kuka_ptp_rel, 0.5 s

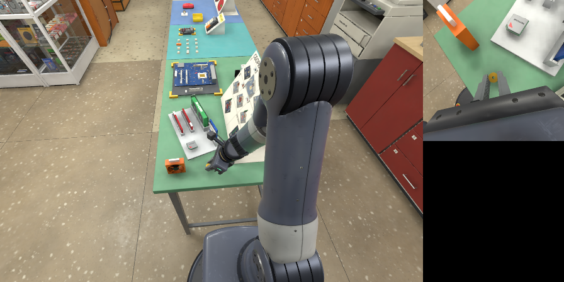R joints -9 36 117 67 30 -123, 405 160 32, 15 48 -86, 95 -30 -1, 19. Torso joints 510. Base. Head 0 52. Camera 16 154 688, 62 0 -79, 0 -100 0

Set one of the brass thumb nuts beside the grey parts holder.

PTP_REL {A1 0.10, A2 2.70, A3 -0.24, A4 4.03, A5 -0.84, A6 -4.72}
GRIP(0.0)
